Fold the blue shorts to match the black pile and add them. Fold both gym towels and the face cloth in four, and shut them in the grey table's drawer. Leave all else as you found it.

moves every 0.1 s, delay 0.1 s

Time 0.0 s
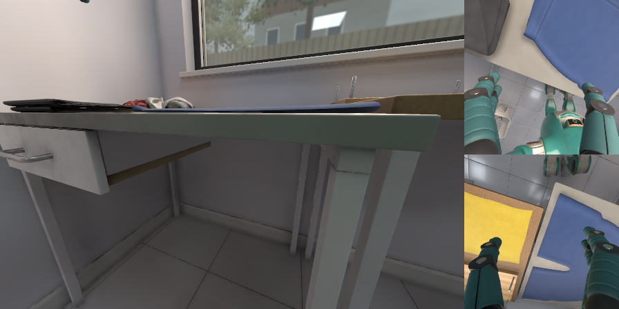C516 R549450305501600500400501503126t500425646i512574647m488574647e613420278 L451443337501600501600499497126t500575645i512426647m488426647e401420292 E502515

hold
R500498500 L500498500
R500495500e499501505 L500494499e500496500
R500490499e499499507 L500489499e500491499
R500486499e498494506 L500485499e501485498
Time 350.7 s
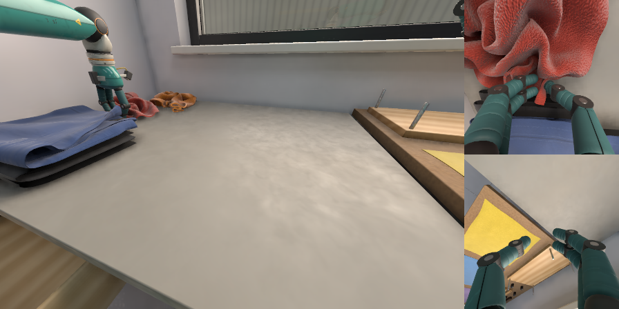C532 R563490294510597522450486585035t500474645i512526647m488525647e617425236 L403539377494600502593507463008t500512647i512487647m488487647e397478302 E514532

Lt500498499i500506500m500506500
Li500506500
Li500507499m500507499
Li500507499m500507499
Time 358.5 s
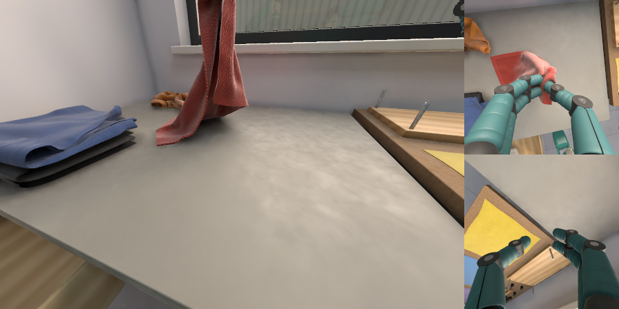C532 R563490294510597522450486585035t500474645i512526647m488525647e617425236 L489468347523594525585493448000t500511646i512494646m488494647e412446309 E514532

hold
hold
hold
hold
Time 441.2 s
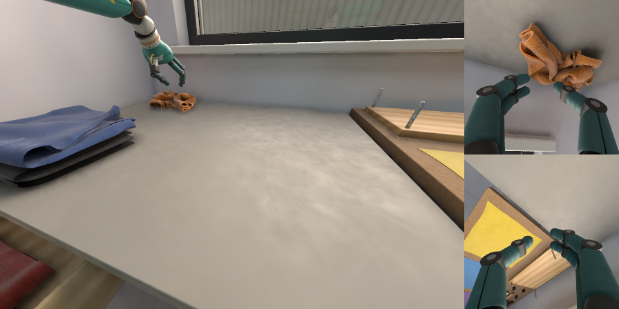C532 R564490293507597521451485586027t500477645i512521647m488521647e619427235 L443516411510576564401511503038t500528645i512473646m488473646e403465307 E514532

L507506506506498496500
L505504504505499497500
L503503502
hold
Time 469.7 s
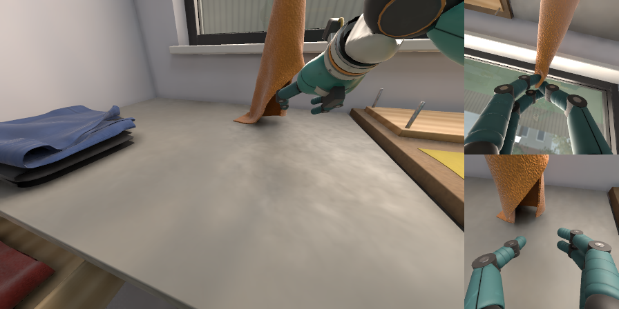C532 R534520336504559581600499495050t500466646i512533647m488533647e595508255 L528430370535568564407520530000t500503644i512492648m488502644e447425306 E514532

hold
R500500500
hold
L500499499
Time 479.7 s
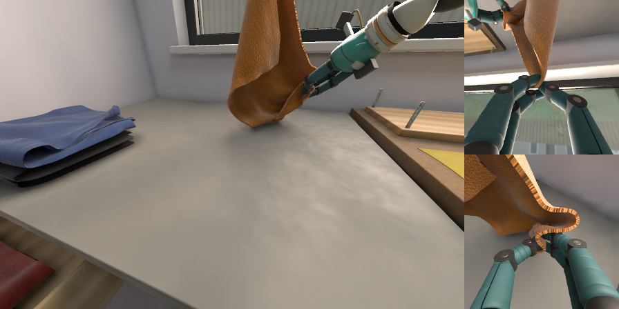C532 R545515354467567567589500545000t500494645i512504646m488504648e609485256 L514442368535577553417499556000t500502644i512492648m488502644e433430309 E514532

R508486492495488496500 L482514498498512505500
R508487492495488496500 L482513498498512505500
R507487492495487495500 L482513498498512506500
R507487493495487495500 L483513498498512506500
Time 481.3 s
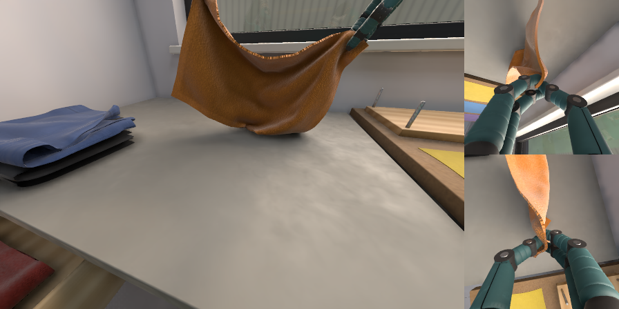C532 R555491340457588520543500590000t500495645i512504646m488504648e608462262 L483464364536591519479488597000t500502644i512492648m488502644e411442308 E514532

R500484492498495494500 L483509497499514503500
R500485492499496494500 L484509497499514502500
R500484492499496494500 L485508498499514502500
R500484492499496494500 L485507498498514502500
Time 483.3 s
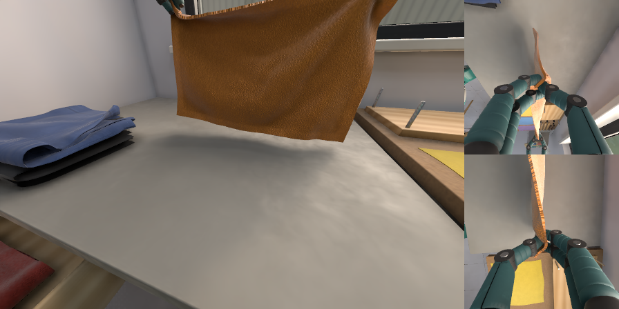C532 R555474331476596513532495595000t500495645i512504646m488504648e604448265 L467472361535594497530492595000t500502644i512492648m488503644e405447306 E514532

hold
hold
hold
hold
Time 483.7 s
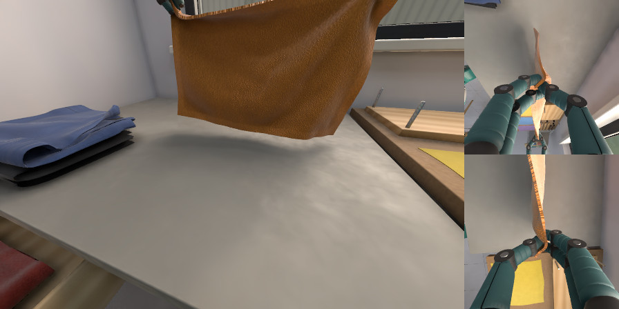C532 R555474331476596513532495595000t500495645i512504646m488504648e604448265 L467472361535594497530492595000t500502644i512492648m488503644e405447306 E514532

hold
hold
hold
hold
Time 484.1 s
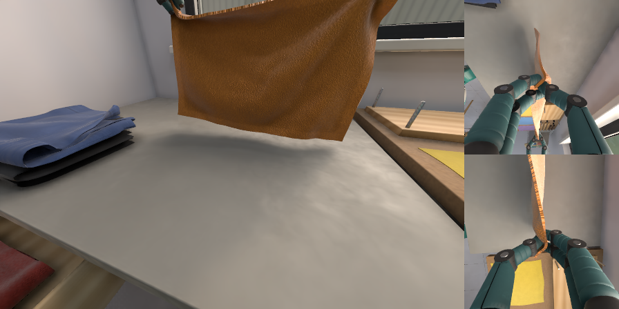C532 R555474331476596513532495595000t500495645i512504646m488504648e604448265 L467472361535594497530492595000t500502644i512492648m488503644e405447306 E514532

hold
hold
hold
hold
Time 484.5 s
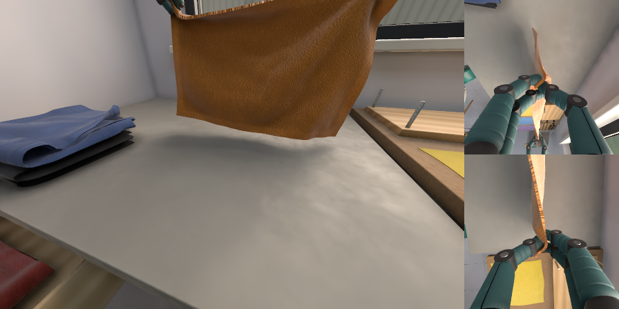C532 R555474331476596513532495595000t500495645i512504646m488504648e604448265 L467472361535594497530492595000t500502644i512492648m488503644e405447306 E514532

hold
hold
hold
hold
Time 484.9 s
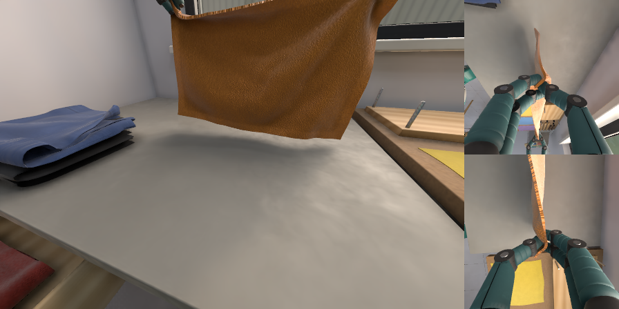C532 R555474331476596513532495595000t500495645i512504646m488504648e604448265 L467472361535594497530492595000t500502644i512492648m488503644e405447306 E514532

hold
hold
hold
hold
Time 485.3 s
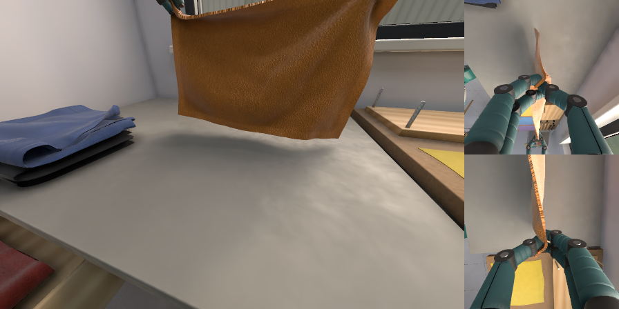C532 R555474331476596513532495595000t500495645i512504646m488504648e604448265 L467472361535594497530492595000t500502644i512492648m488503644e405447306 E514532

hold
hold
hold
hold
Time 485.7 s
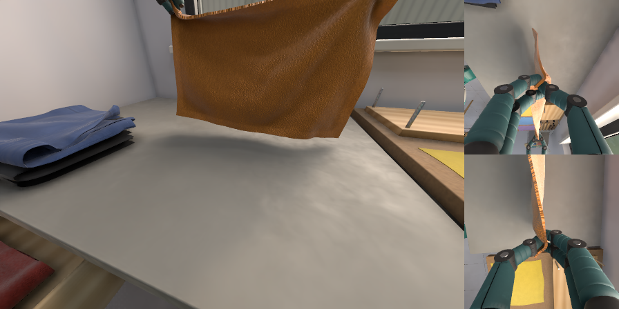C532 R555474331476596513532495595000t500495645i512504646m488504648e604448265 L467472361535594497530492595000t500502644i512492648m488503644e405447306 E514532

hold
hold
hold
hold
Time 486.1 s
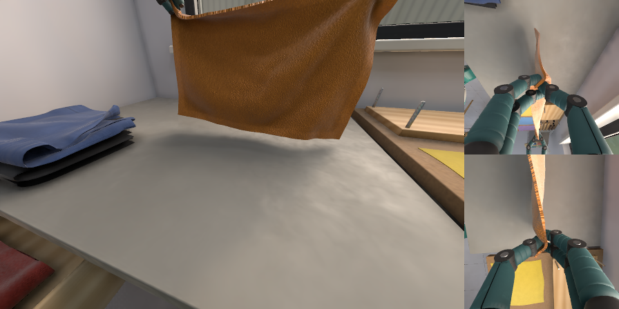C532 R555474331476596513532495595000t500495645i512504646m488504648e604448265 L467472361535594497530492595000t500502644i512492648m488503644e405447306 E514532

R501502501501501499500 L500503501501500500500
R501505502 L499506503502500500500
R502509504501500499500 L498510505502500499500
R502511504502500499500 L498513506502500499500
R501515502504501499500 L498517504503500499500
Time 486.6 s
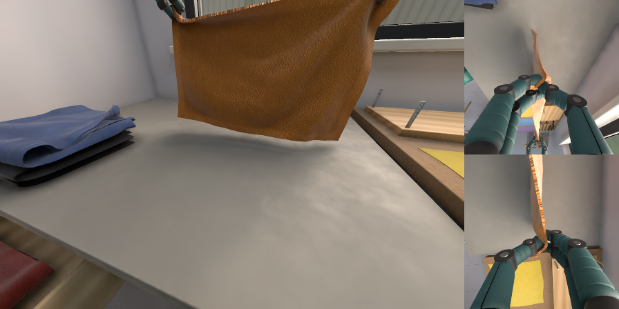C532 R555476332478596515533493594000t500495645i512504646m488504648e604449265 L466474362536593499530490595000t500502644i512492648m488503644e404448306 E514532

R500517499505501498500 L497519500504500499500
R498518494504501498500 L496519494504499499500
R496516489504501498500e512505488 L495517489504499499500
R495515485505500499500 L494515485503500499500
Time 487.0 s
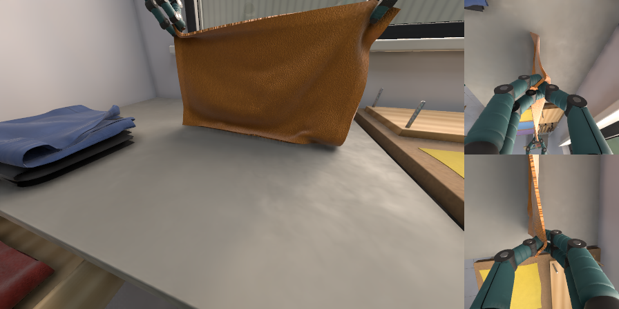C532 R555483332480596521534487593000t500495645i512503646m488504648e607453262 L465482362537593504529484594000t500502644i512492648m488503644e399452304 E514532

R495513482504500499500 L494513483502500499500
R495514483503500499500 L494514483501500499500
R494513484502500499500 L494513483502500499500
R494514484502500499500 L494514483502500499500
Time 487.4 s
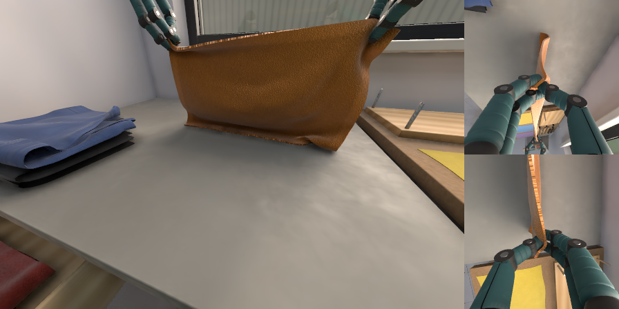C532 R553490325482595527534480592000t500495645i512503646m488504648e612456257 L463489355538592508529480594000t500502644i512492648m488503644e390454299 E514532

R494514483 L494514484
R495514484502501500500 L495514485501500499500
R495514485 L495514485502499499500
R495514484501500499500 L494514484
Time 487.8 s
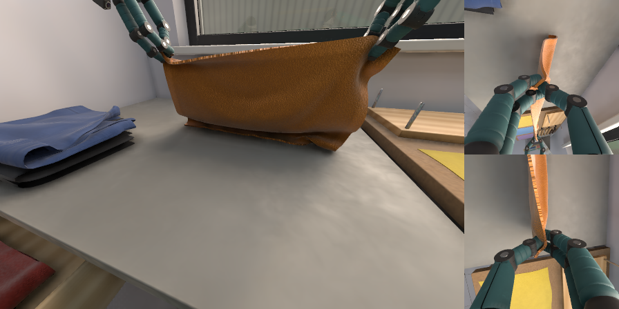C532 R550496318483594530535477591000t500495645i512503646m488504648e616458253 L461495348540591510528478593000t500502644i512492648m488503644e383455293 E514532

R494514484 L494514484501500500500
R494514484501500500500 L495514484501500500500
R495514484501500500500 L495514484501500500500
R495514483 L494514483501500500500
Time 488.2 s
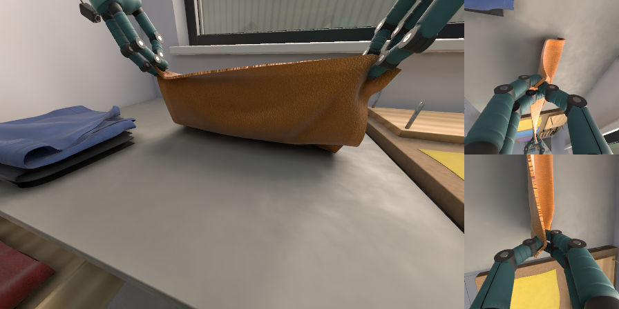C532 R548502311484594531535475591000t500495645i512503646m488504648e618461250 L458501342540591512527476593000t500502644i512492648m488503644e377454287 E514532

R494513483501500500500 L494514483
R494513483 L494514483
R494513484 L494513484
R495513484 L495513484
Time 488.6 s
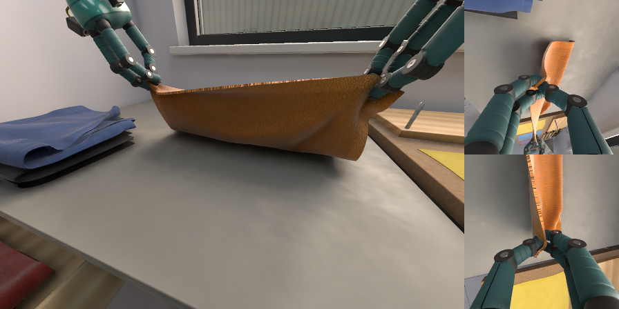C532 R546508304484593533535474590000t500495645i512503646m488504648e619464248 L456507334540591513527475593000t500502644i512492648m488503644e372453281 E514532

R495513484e502502497 L495513483
R494513483 L494513483
R494513483 L494513483
R494512483 L494512483
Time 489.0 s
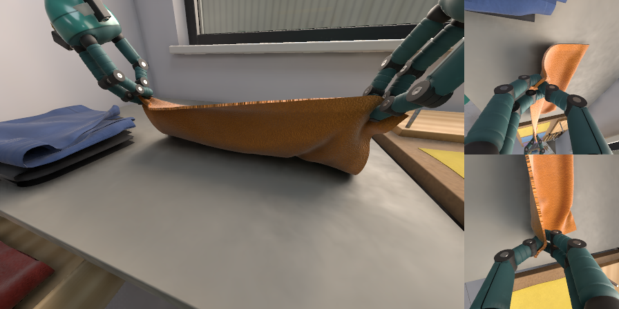C532 R543513297484593533535474590000t500495645i512503646m488504648e620465246 L453513327540591513527475593000t500502644i512492648m488503644e369450276 E514532

R494513483 L495512484
R495511485 L495511485
R496509488 L495510487
R497507491 L496507491
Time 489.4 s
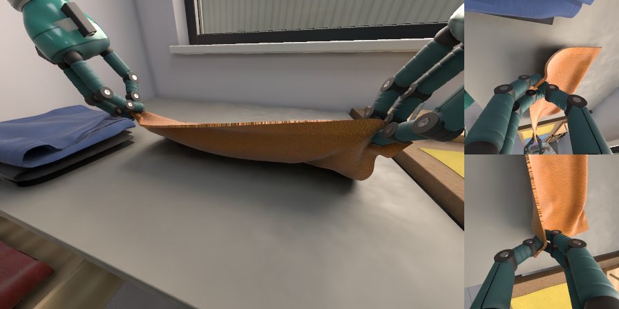C532 R541518290484593533535474590000t500495645i512503646m488504648e621468245 L451518320540591513527475593000t500502644i512492648m488503644e367448272 E514532

R498505493 L498505494
R499503496 L499502496
hold
L500500500
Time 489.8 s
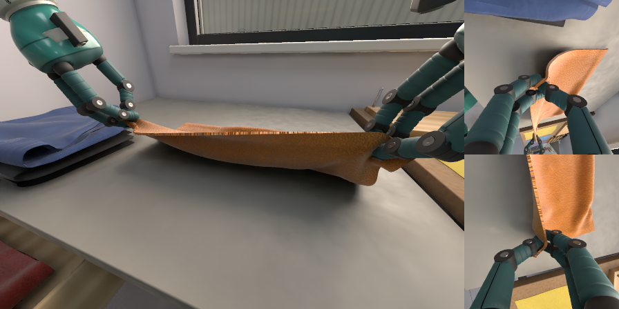C532 R540520287484593533535474590000t500495645i512503646m488504648e621470245 L450520317540591513527475593000t500502644i512492648m488503644e366446270 E514532

hold
hold
R501499503499499500500 L501499503499501500500
R502498506497499500500 L502498507498501500500
R503497510495499501500 L503497511496501501500
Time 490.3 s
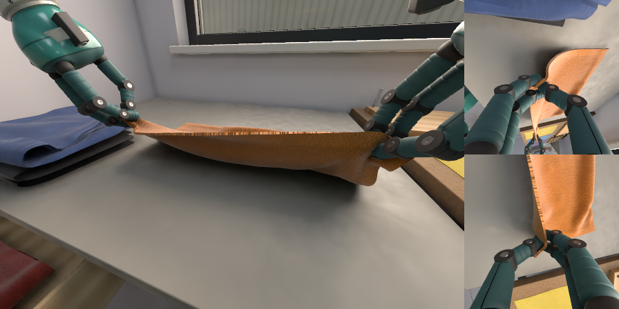C532 R540520288484593532534475591000t500495645i512503646m488504648e621470245 L450520318540591512527476593000t500502644i512492648m488503644e366447270 E514532

R504496512494499502500 L503497513495501502500e508508516
R505496516492499503500 L504497516493501503500e510513521
R505496518491498503500 L506496518492502503500e513516524
R505497519490498503500 L506498520491502503500
